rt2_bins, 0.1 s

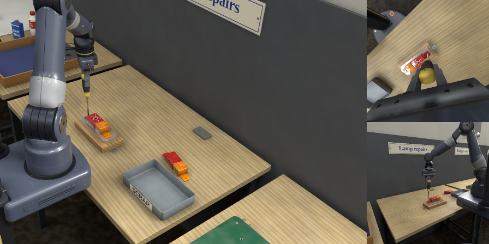R 366 291 225, 1 1 -100, 35 94 1, 31. Base. Camera -383 -1091 1136, 56 60 -57, 76 -64 8

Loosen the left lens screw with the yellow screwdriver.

0 127 128 128 128 128 172 205 128 128 128
